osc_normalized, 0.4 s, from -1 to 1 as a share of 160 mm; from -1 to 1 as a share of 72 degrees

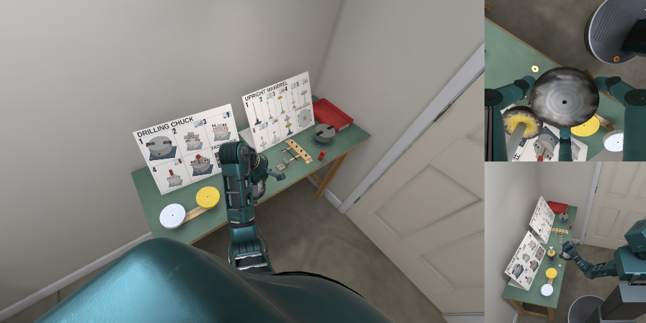R 368 302 186, 0 0 -100, -99 15 0, 92, tips 0 -55 153, 46 27 153, -46 27 153. Base. Head 46 52. Camera 80 54 825, 42 44 -79, 72 -69 0

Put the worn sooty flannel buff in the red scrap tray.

[0.000, 0.000, 0.000, 0.000, 0.000, 0.000, -0.04, 0.000, 0.000, 0.000, 0.000, 0.000, 0.000, 0.000, 0.000, 0.000, 0.441, 0.000, 0.000, 0.000, 0.000]
